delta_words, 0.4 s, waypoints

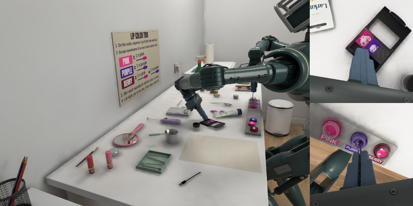R 558 359 1201, 5 100 1, -27 1 96, 2. L 234 434 1007, 53 82 -21, -36 0 -93, 0. Base. Camera 458, -2 32 95, 100 5 0

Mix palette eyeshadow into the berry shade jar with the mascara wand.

R right 8 near 8 tipaway 0 close 2 L down 6 near 1 tipaway 0 B500500500
